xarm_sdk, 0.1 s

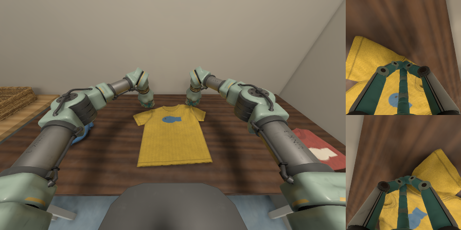R 747 -123 858, 38 0 -93, -93 1 -38, 0, tips 0 -2 146, 6 5 148, -8 3 148. L 727 154 860, 38 0 -92, 92 0 38, 0, tips 0 6 149, 6 -4 148, -7 -4 149. Base. Head 0 40. Camera 113 0 1297, 76 0 -65, 0 -100 0
right.set_servo_cartesian([747.1, -122.7, 857.8, -157.9, 0.0, -90.3])
right.set_gripper_position(0)
right.move_thumb(0.0, -2.0, 146.4)
right.move_index(6.4, 4.6, 148.0)
right.move_middle(-7.6, 3.1, 148.1)
left.set_servo_cartesian([726.6, 154.2, 859.5, 157.5, 0.2, 89.9])
left.set_gripper_position(0)
left.move_thumb(0.0, 6.1, 148.7)
left.move_index(5.7, -4.5, 148.4)
left.move_middle(-6.7, -3.7, 149.0)
base.move(0.0, 0.0, 0.0)
head.move(0.0, 40.1)

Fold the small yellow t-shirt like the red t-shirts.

right.set_servo_cartesian([745.3, -122.3, 873.3, -157.7, 0.0, -90.3])
right.set_gripper_position(327)
right.move_thumb(0.0, 29.4, 120.8)
right.move_index(-32.6, -18.5, 106.2)
right.move_middle(32.9, -19.2, 106.4)
left.set_servo_cartesian([725.3, 154.6, 874.4, 157.3, 0.2, 89.9])
left.move_thumb(0.0, 4.0, 147.2)
left.move_index(3.3, -2.5, 146.9)
left.move_middle(-3.4, -1.6, 146.6)
base.move(0.2, 0.0, 0.0)
